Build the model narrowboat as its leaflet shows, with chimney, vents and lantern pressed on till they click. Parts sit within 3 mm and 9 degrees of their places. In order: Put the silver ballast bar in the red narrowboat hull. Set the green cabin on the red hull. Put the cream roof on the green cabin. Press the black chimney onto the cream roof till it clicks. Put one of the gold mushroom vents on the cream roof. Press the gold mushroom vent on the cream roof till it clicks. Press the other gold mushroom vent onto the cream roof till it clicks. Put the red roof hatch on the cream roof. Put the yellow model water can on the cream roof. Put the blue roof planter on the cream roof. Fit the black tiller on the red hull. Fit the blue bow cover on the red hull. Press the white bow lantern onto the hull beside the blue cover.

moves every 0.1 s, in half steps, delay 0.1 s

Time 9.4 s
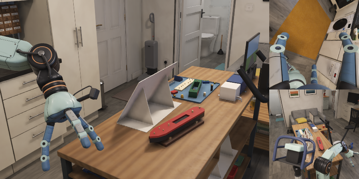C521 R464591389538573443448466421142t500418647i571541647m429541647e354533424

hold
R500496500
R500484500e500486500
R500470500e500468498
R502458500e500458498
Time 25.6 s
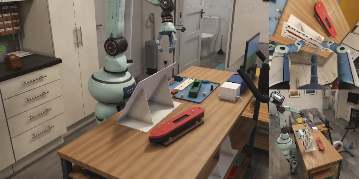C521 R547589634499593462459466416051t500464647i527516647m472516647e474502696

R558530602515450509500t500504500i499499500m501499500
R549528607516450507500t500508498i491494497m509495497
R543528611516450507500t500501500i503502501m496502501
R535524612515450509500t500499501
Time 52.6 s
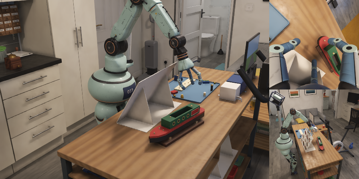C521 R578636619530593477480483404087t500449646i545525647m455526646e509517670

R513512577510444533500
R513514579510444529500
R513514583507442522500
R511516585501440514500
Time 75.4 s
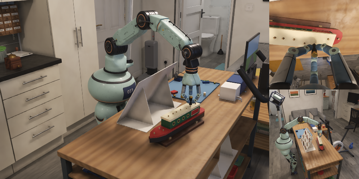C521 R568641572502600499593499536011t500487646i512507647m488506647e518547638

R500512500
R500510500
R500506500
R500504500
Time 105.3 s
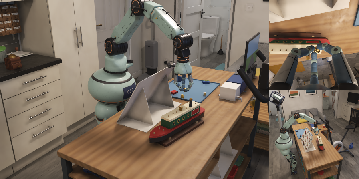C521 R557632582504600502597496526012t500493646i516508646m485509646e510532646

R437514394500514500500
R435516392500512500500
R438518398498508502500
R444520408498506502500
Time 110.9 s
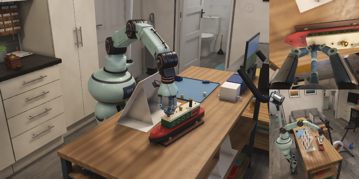C521 R537643546504600500599496516003t500493646i509505646m491505647e503557622

hold
R502510502t500502499i495497498m505497497
R504494502t500489501i506504500m494504500
R513478509494500498500t500476501i519511501m481511500
R523462520484500497500t500473501i524513501m476514501
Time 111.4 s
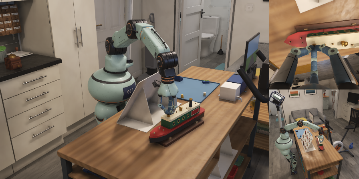C521 R538642546504600500599496516009t500487646i511506646m490506646e503554624

R536458534474500496500t500481500
R551462543466500494500i509505500
R561466554463498488500
R566470564463496480500
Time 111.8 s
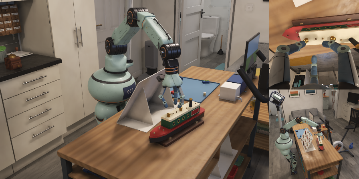C521 R547634553509597479598495517057t500463647i531518647m468518647e505535639

R565476576467492476500
R568482589471488476500
R568486597483486481500
R568488601495486488500
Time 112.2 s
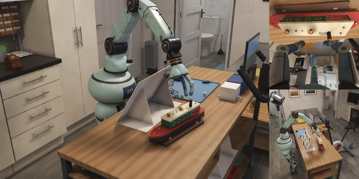C521 R561629568525588460596484525058t500463647i532518647m468519647e505524652

R568490603500486494500
R565492604506484498500
R565492606512484503500
R565494608516484507500
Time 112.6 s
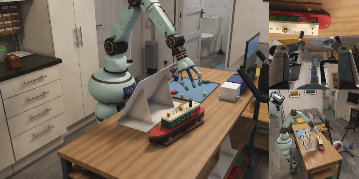C521 R576626590534586462591479535058t500463647i532518647m468519647e506519663

R563496610517484511500
R557500610521484515500
R551504614525484522500
R543512615526484528500
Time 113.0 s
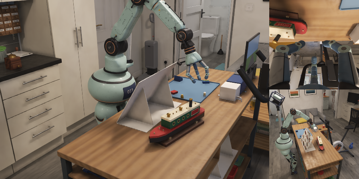C521 R589626615531592476588482543058t500463647i532518647m468519647e511518671

R527522616524484528500
R509532615519486523500
R481546607511486515500
R457558599506486506500
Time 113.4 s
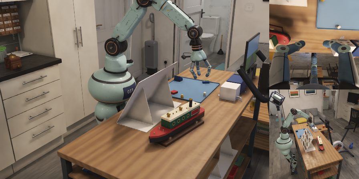C521 R594630640514599493586491551058t500463647i532518647m468519647e519521676

R444564593502486502500
R442564584502486500500
R440568588502488500500
R442568588502490500500
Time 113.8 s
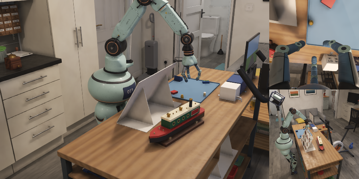C521 R583643661512599496580493559058t500463647i532518647m468519647e518518682

R446566587502492502500
R453562581504494506500
R464552566505496514500
R473544550505498522500
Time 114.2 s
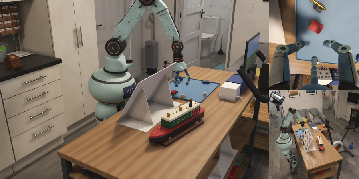C521 R571658680510599498577493564058t500463647i532518647m468519647e521520687

R486532529503500516500
R495522512
R496512504
hold
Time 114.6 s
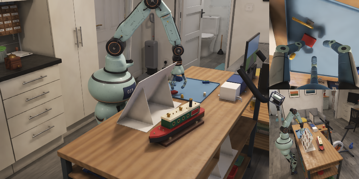C521 R567665687500600500576500565058t500463647i532518647m468519647e528524690

hold
hold
Rt500481500i490495501m510494501
hold
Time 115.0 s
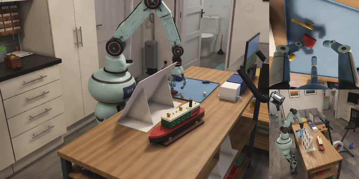C521 R566665687500600500576500565059t500458647i530517647m469518647e528525690

Ri490494500m510494500
Ri491494499m510494499
Rm507496499
hold
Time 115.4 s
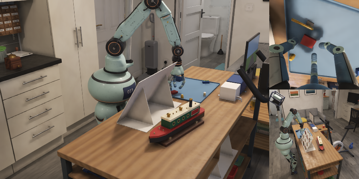C521 R566665687500600500576500565051t500444647i519511647m481511647e528525690

hold
hold
hold
R500510500500498500500
R498518500
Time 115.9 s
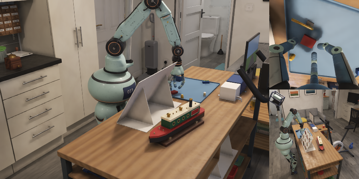C521 R567666687500600500576500565047t500444647i517509647m483510647e528525690

R498524500
R498526500
R500520500
R500514500
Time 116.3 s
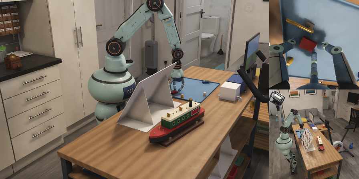C521 R566671687500600500576500565047t500444647i517509647m483510647e532528689

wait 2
R500500500
hold
Rt500510499i497499500m503498500
hold
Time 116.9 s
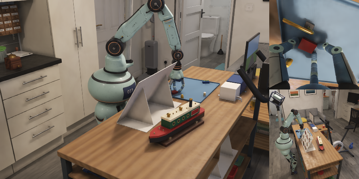C521 R566672687500600500576500565045t500446647i516509647m484509647e533529689

Rt500509500i497499500
Rt500506500i498498500m502498500
Rt500506500i498497500
Rt500507500
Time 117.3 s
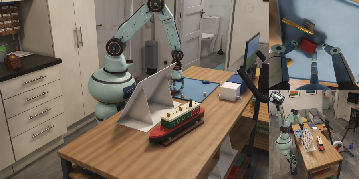C521 R566672687500600500576500565039t500452647i514509647m485509647e533529689

Rt500508500
Rt500509500
Rt500510499m501497500
hold
hold
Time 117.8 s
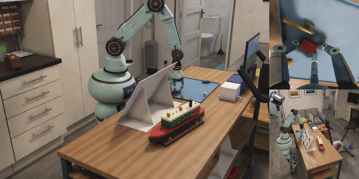C521 R566672687500600500576500565038t500454647i514510648m486510648e533529689

hold
R500494500
R500486500
R500476500
R500472500
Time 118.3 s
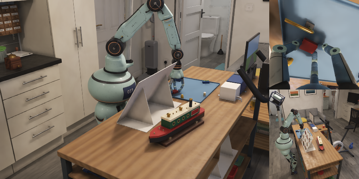C521 R566670687500600500576500565038t500455647i514511648m485510649e531527689

R500482500
R500494500
hold
hold
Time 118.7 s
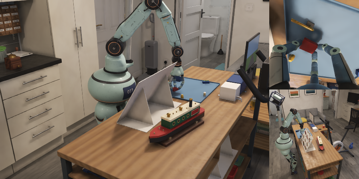C521 R566667687500600500576500565038t500455647i514511648m485510649e529525690

R504488494498500494500
R511472485499502486500
R522454471499504478500
R533442458498510472500
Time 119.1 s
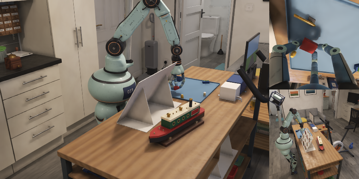C521 R569661684509600499576493564038t500455647i514511648m485510649e523521688

R544432443498522470500
R551428429500532472500
R553432419500540476500
R554440411501546480500
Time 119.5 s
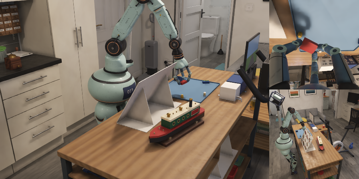C521 R579648671527596495584478550038t500455647i514511648m485510649e515516686

R554446405505550482500
R552452401507550486500
R547458393507550490500
R537466390507548492500
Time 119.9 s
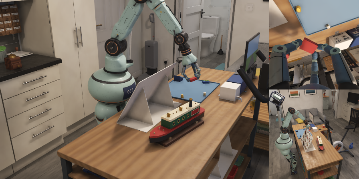C521 R591636650535593488593467515038t500455647i514511648m485510649e512515681

R521472385508548493500
R506482382508548495500
R490492381506548494500
R478502382508550497500
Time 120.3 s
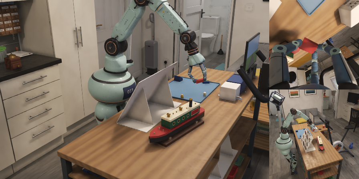C521 R594631621533592480589463473038t500455647i514511648m485510649e515520671

R469508384512548503500
R465510386515546509500
R465514397521540519500
R466516408522532525500
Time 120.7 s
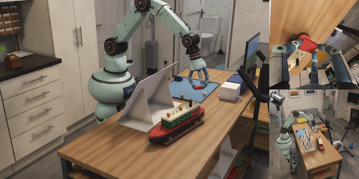C521 R588633599522596481578471444038t500455647i514511648m485510649e517526661

R467518420522522525500
R468520434521512523500
R473522448517506517500
R480520463511502511500
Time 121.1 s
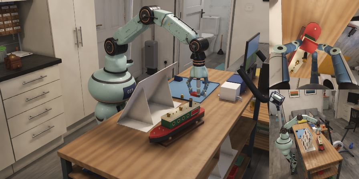C521 R579638582501600498571498430038t500455647i514511648m485510649e523545644

R487520479
R497518492500500502500
hold
hold
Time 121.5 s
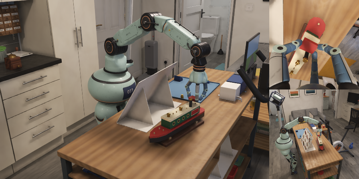C521 R578641579498600500571501429038t500455647i514511648m485510649e524550640

R500500500
hold
R500502500
R500506500502502500500
R498512500
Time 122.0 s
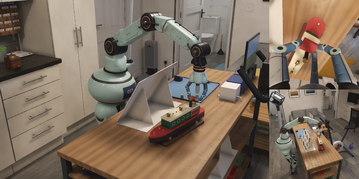C521 R578641579498600500571501429038t500455647i514511648m485510649e524550640

R498514500
R500512500
R500512500
R500512500
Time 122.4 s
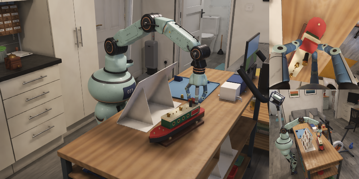C521 R578644579498600500570502429038t500455647i514511648m485510649e524552640

R500510500
R500508500
hold
hold
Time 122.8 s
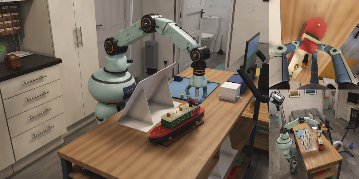C521 R578646579498600500570502429038t500455647i514511648m486510649e524552639

Rt500491500i503501500m497501500
Rt500490501
Rt500490500
Rt500492499i502502500m497502500
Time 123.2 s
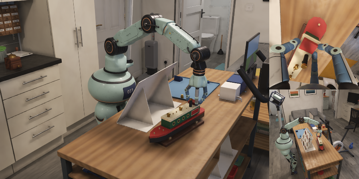C521 R578646579498600500570502429045t500447648i515511648m485511648e524552639

Rt500497499i502502500m497502500
Rm497502500
Rt500502500i503502500m495503501
hold
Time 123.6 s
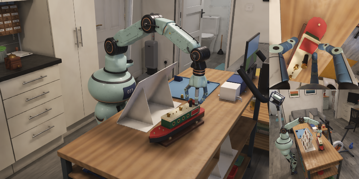C521 R578646579498600500570502429051t500442647i517513647m482512648e524552639

Ri505502501m499501501
Ri504502501m501500501
Rm502499501
Ri503502501
hold
R500496502i501500500m500500501
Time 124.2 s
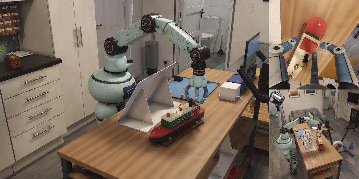C521 R577646579498600500570502429055t500444647i522516649m482513649e524552639

R500490502m499500500
R502484500i500499499m497501499
R500484500t500501500i501499499m497501500
Ri502500499m497501499
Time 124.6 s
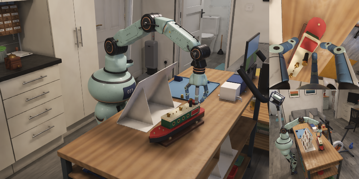C521 R578643579498600500570502429056t500444647i523515648m480513649e524551640

R500498500t500502499i502500499m497500499
Rm497501499
Rt500501500
R500498500t500506501i495496500m505497499
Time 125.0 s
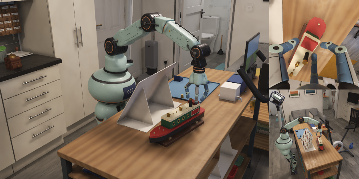C521 R578643579498600500570502429057t500446646i524515647m477514648e524551640

R504492504496500496500t500513501
R509484511493500492500t500512500i495497500
R518476527487498487500t500512499i496498499
R529470542481496483500t500513500
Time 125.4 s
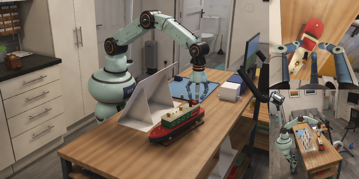C521 R580640582504600495571494429040t500460647i519511647m482511647e522544644

R540468559475492476500t500512500
R547470575472486470500t500512500
R548476589472480468500m501499500
R550482601474476468500t500507497i490494496m510494495
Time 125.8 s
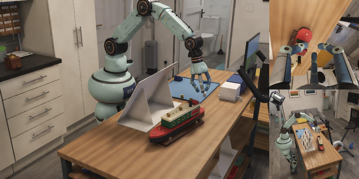C521 R589634595522595479573469438029t500473647i518510646m482510647e519531655

R545492609480474475500t500504500i500500501m500499500
R533502612489472487500t500507498i493496497m508495496
R515516615498470502500t500515494i485491490m515491490
R493530612505472514500t500501501i504502501m496503502
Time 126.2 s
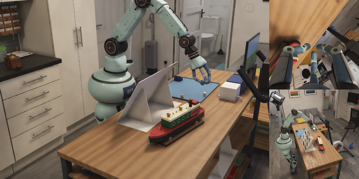C521 R597633622541588475579453461007t500484644i508505642m493504642e516521671

R471544606512472529500m490506505
R456552597516472539500
R446560591517472547500t500497501
R442564584517472551500
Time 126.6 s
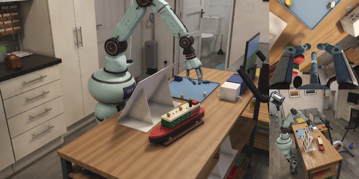C521 R590642642524596488593474474022t500481646i516509646m484509646e518520675

R443568574513476543500
R444568565510482529500
R451562551505490514500
R462550536502496504500
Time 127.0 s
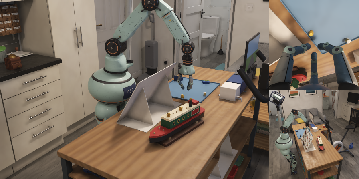C521 R577657657499600498599501489024t500480646i517510646m483510647e526525677

R477538521502498502500
R492524507
hold
R500504500500500500500
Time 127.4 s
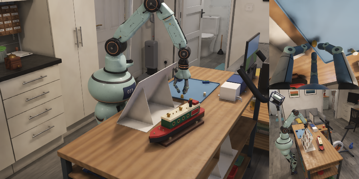C521 R572664661498600498599502490024t500480646i517510646m483510647e529528677

hold
R500500500
hold
R500506500
R500512500
R500512500
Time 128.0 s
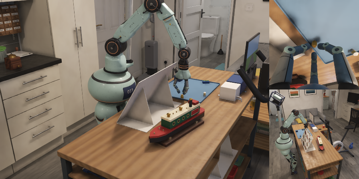C521 R572665661498600498599502490024t500480646i517510646m483510647e530529677

R500512500
R500518500
R500524500
R500520500
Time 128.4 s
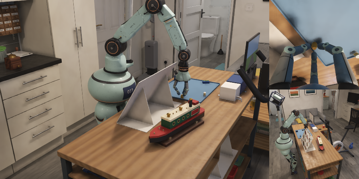C521 R572668661498600498599502490024t500480646i517510646m483510647e531530676

R500512500
R500506500
hold
hold
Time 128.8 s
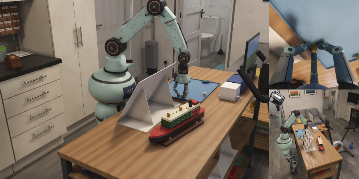C521 R572671661498600498599502490024t500480646i517510646m483510647e533532676

hold
Rt500505500i496498500m505498500
hold
Rt500505500m505497500
Rt500505500i496498500m505497500
Rt500502499i497498499m504497498
